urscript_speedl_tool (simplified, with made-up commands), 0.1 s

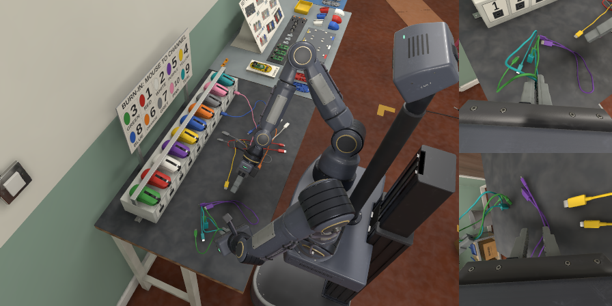R 44 1120 697, -43 73 -53, 25 66 71, 24. L -1 1064 492, -36 73 59, 85 0 52, 3. Base. Camera 1187, 2 79 61, 100 -2 0

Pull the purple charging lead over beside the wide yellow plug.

right: speedl(in_tool([0.000, 0.000, 0.000, 0.00, 0.00, 0.00]), a=5)
right: rq_move(200)
left: speedl(in_tool([-0.146, 0.022, 0.010, -0.12, -0.27, 0.12]), a=5)
left: rq_move(255)
set_base([0.000, 0.000, 0.00])
